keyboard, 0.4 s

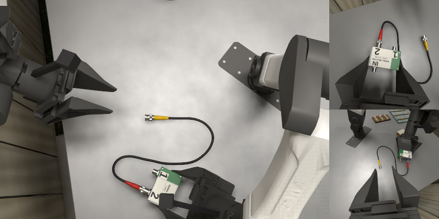R -98 631 148, 76 60 -24, -10 -25 -96, 40. L 8 746 -6, -55 80 24, 40 1 92, 69. Camera 776, 0 98 20, 100 0 0

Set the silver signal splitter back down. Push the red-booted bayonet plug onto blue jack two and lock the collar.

L> f3 s1 x10
